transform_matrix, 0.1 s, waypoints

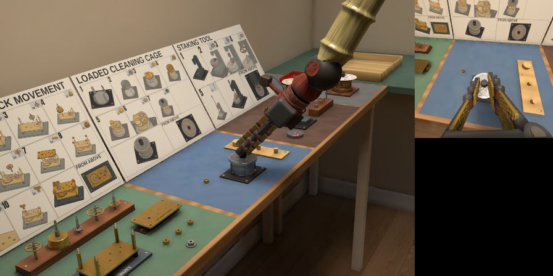R 692 149 76, 68 -5 -73, -7 -100 0, 20. Base. Camera 368 1272 562, 33 -87 -37, -94 -33 -5
matrix: 0.728 -0.072 0.682 0.692 -0.053 -0.997 -0.049 0.149 0.683 -0.001 -0.730 0.076; gripper: 0.020
base: 0.000 0.000 0.000

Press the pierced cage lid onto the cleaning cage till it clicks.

matrix: 0.727 -0.084 0.681 0.691 -0.060 -0.996 -0.059 0.149 0.684 0.002 -0.730 0.076; gripper: 0.038
